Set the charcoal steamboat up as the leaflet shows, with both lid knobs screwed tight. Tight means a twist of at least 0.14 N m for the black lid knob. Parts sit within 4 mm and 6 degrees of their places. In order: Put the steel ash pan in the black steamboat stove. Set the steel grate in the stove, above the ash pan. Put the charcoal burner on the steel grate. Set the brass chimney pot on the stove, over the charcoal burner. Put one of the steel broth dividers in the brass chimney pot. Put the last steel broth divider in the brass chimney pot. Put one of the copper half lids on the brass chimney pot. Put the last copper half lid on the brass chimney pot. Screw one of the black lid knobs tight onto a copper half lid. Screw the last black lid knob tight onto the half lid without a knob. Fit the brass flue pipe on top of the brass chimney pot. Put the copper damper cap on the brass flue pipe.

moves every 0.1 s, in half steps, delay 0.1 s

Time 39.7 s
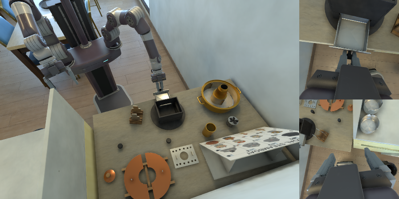C556 R391644371529587460419500442094e346568451 L512713412513584447403501478016e477606464

L499496498
hold
hold
L501498490
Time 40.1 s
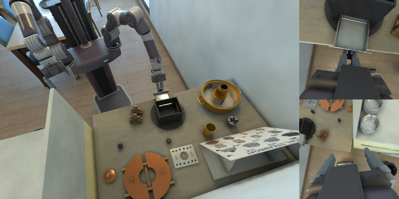C556 R391644371529587460419500442094e346568451 L513713411513584447403501477016e477606463

L504498478
L506498465
L509498457
L510498451
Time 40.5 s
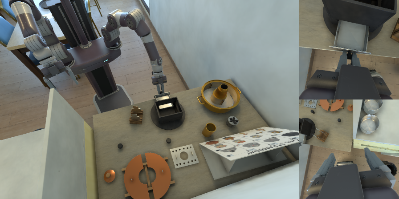C556 R391644371529587460419500442094e346568451 L515714403513584447403501478017e477608459

L510498451497502499500
L510496451
L509496454
L509498459500500500500
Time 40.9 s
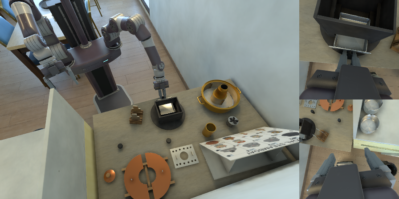C556 R391644371529587460419500442094e346568451 L517714392513583446402501478017e478612454

L507498467
L504498478
L502498487
L502498492
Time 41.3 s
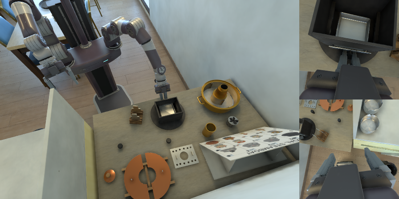C556 R391644371529587460419500442094e346568451 L518714388513583446402501478016e478615451

hold
hold
hold
L498498501500500500519
hold
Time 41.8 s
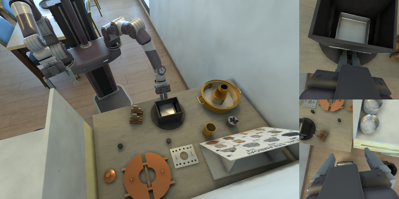C556 R391644371529587460419500442094e346568451 L518714387513583446402501478016e478615451

hold
hold
R502502499500500500460 L499492503
R510510497500502500460 L498484508
